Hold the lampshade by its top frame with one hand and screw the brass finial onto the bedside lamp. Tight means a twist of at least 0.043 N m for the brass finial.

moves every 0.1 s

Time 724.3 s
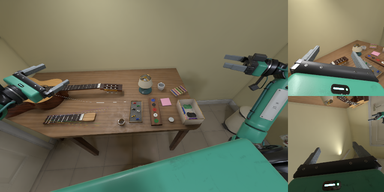C548 R591560363416508553446490416110e612631285 L399564343538507592584540462110e350611219

R500499499500500500460 L500499499
R493498497496500499460 L504503503499501499500
R481496495489500498460 L511508509498502498500
R467497493480501495500 L520514517497503498500
R456500491473502493500 L527519524496503497500
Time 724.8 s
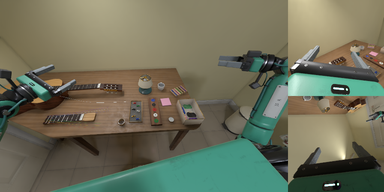C548 R583559362416519551445478419109e617627285 L404567347541508591583537459110e351613225

R450505490470503492460e530468504 L530521528495504496500
R448511490470505492460 L531521529495505496500
R449517490470506491460 L531520530495504496500
R450522490471508490478 L531519531495504496500
R452527491472510489500e519454521 L531518531495504496500
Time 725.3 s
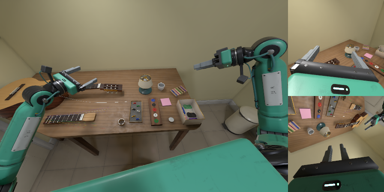C548 R554568357429560537430449449026e632607289 L422580365549513586582526449110e362622244

R453530492474512490500e508461528 L531517531496504497500
R455533493477513490500e494475535 L531516532496503497500
R457535494479514491500e479491540 L531516532496503497500
R458537495480515491500e469505541 L531516531496503497500
R459538495481517492500e461512539 L531516530496503497500
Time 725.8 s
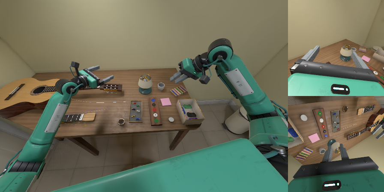C548 R532587354450583523414450491026e627596306 L439588382555517581580518442110e375626262

R460539495482517492500 L532516530496503497500
R462540496483518493500 L533516530496503497500
R463541497484519494500e468509523 L533516529497503497500
R464542497485520495500e469508519 L533517528497502498500
R465542497485520496500 L534518526497502498500
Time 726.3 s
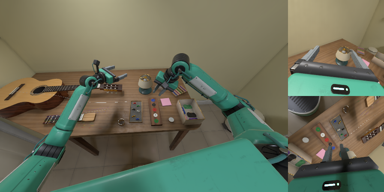C548 R512609352466593510413464535026e609603320 L457598398561520577577510437110e389626276

R465543497485520497500 L535519525497502498500
R465543497485521498500 L535519524497502498500
R466544497486521499500 L536521522497501498500
R466544498486521500500 L536522520497501498500
R467544498486521501500 L535522518498501498500
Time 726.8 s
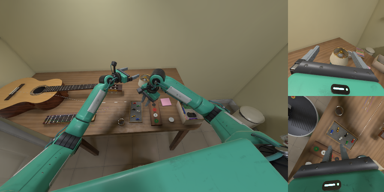C548 R494633352470595496433482572026e591616321 L476609411564521574575503434110e405625287

R468542499486521501500 L533522515498501499500
R470540499487519502500 L530521512498501499500
R474534499489517503500 L526517508
R479528499491514503500 L521515506499500499500
R485520499493510502500 L516511503
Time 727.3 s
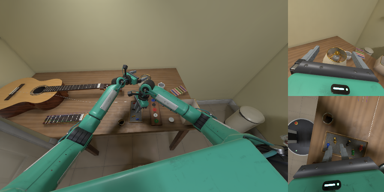C548 R481652351464592486459498591026e578627316 L491619417566522572574500433110e417624292

R490512499496506501500 L511507502
R494505499498503501500 L505504500
R497501499 L502500499500501500500
hold
hold
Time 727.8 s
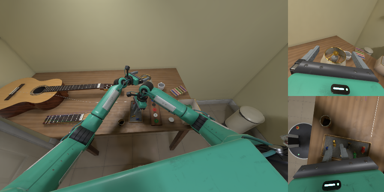C548 R479654351462591485462500593026e576629315 L493621417566522572573500432110e420623293

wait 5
L499498498
R500498498 L499497497
hold
R499499499
hold
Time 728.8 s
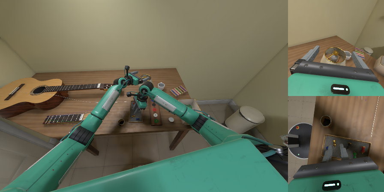C548 R479654351462591485462500593026e576629315 L493620417566522572573500432110e419624293

hold
R498505496500501500500 L504503503502499498500
R496511493500502500500 L509507507504499496500
R495517492 L514511510506500494500
R495519492500501500500 L514512511506500494500
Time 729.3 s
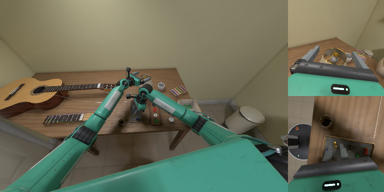C548 R478657350462591485464500593026e576631313 L495623419567517573574500432110e424624294

R496518494 L511512509505499496500
R498514497 L507510505503499498500
R498509498 L504507502
R498505498 L502505501
R499502499
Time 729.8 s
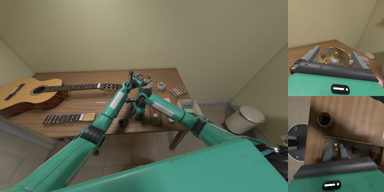C548 R476665348462591485464500593026e575633310 L500629423567509574574500433110e433624294

L499500499
hold
hold
R500500499501501499493 L499498498500500499493
hold
R500500499500500500493 L500498499500500500493
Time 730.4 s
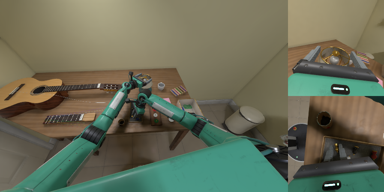C548 R476665348462592486465500594019e575633310 L500629424567509574574499433103e434624294

L500499499500500500493
R499500500500500500495 L500499499500500500493
L499499498500500500493
R499500500501500500495
L499499498500500500493
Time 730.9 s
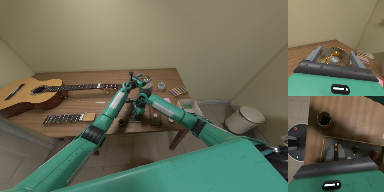C548 R476665348462591486465500594014e575633310 L500629424567509574574500433095e434624294

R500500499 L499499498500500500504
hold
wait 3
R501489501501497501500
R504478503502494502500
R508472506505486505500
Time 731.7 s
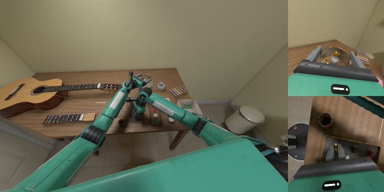C548 R477661349461591486461498592013e576631312 L500629423567509574574500433095e434624294

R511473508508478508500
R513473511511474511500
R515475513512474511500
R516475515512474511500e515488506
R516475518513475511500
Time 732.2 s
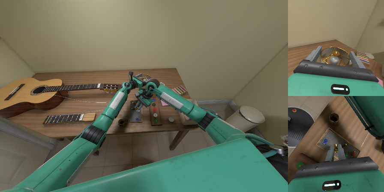C548 R484648355452586483429473564014e585624316 L500629423567509574574500433095e433624294

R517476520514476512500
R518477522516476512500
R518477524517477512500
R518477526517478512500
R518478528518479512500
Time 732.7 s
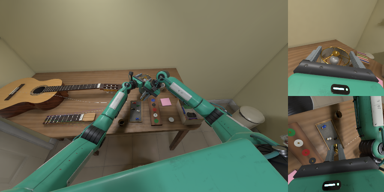C548 R493636368441579483420444519014e593618318 L500629423567509574574500433095e433624294

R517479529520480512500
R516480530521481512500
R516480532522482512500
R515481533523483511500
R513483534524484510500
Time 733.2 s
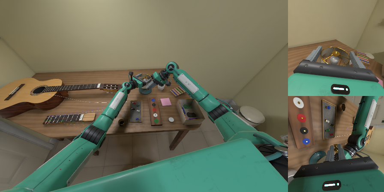C548 R502626385429570489436430469014e596613320 L500629423567509574574500433095e433624294

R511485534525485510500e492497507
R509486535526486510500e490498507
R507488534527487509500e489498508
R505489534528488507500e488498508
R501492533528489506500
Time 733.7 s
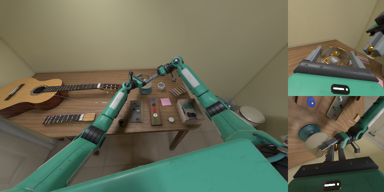C548 R507620403419559500461447425014e592612324 L500629423567509574574500433095e433624294

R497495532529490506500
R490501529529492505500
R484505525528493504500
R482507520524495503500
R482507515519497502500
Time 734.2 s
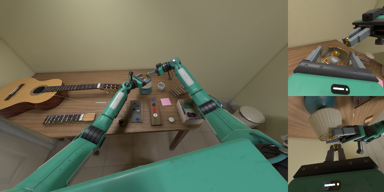C548 R503620417414549513476483404014e584613326 L500629423567509574574500433095e433624294

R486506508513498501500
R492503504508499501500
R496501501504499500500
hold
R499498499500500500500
